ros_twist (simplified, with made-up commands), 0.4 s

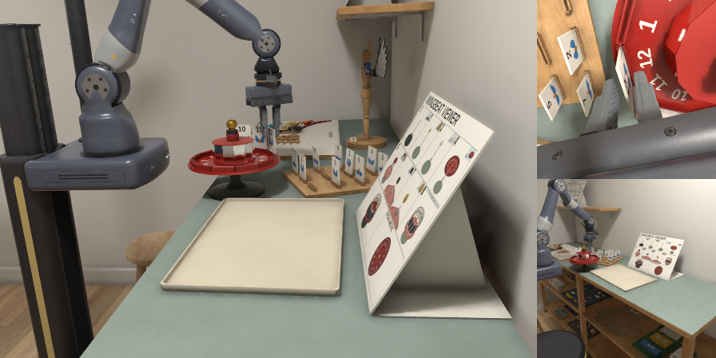R 476 45 147, 0 -1 -100, -88 -47 0, 20. Base. Camera 627 -1249 398, -12 95 -28, 99 11 -5

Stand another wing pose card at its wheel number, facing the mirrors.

twist: {linear: {x: 0.005, y: 0.003, z: 0.059}, angular: {x: 0.00, y: 0.00, z: 0.00}}
gripper: {position: 0.020}
cmd_vel: {linear: {x: 0.000, y: 0.000}, angular: {z: 0.000}}
